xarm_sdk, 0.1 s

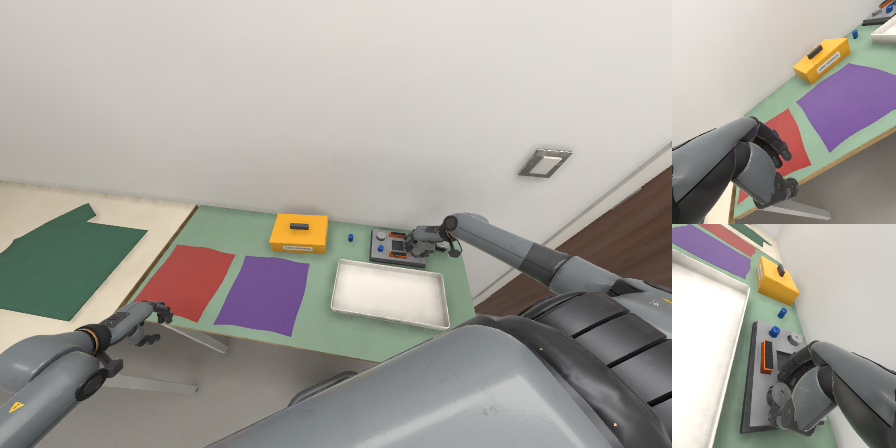R 424 -464 40, -5 2 -100, 85 52 -3, 35, tips 16 21 123, 26 74 125, 6 72 124, -13 42 60. L 428 333 131, 0 0 -100, -90 43 0, 24, tips 17 -26 123, 25 -67 124, 6 -67 124, -13 -41 66. Base. Camera 120 -27 739, 59 -23 -78, -36 -93 0
right.set_servo_cartesian([424.1, -463.7, 40.4, -178.3, -2.5, 121.4])
right.set_gripper_position(313)
right.move_thumb(16.3, 20.9, 123.2)
right.move_index(26.0, 73.7, 124.5)
right.move_middle(5.6, 71.8, 123.8)
right.move_ring(-13.4, 41.6, 60.0)
left.set_servo_cartesian([427.8, 333.4, 131.0, 179.8, 0.2, -115.3])
left.set_gripper_position(215)
left.move_thumb(17.1, -26.2, 123.1)
left.move_index(25.4, -67.3, 124.3)
left.move_middle(5.6, -66.8, 124.3)
left.move_ring(-13.2, -40.7, 66.5)
base.move(0.0, 0.0, 0.0)

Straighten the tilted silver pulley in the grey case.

right.set_servo_cartesian([424.0, -463.4, 38.8, -178.1, -2.6, 121.4])
right.set_gripper_position(364)
right.move_thumb(16.3, 20.2, 123.3)
right.move_index(26.2, 77.2, 124.7)
right.move_middle(5.6, 76.9, 124.5)
right.move_ring(-13.4, 40.0, 65.4)
left.set_servo_cartesian([428.3, 333.2, 131.0, 179.8, 0.2, -115.3])
left.set_gripper_position(220)
left.move_thumb(17.1, -26.0, 123.1)
left.move_ring(-13.3, -40.6, 65.9)
